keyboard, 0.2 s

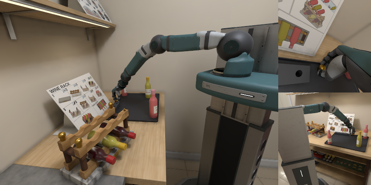R -199 432 1042, 0 100 0, -74 0 67, 17, tips 15 30 124, 21 62 125, 3 61 125. Base. Camera 462, -1 34 94, 100 4 0

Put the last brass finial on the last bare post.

> x15
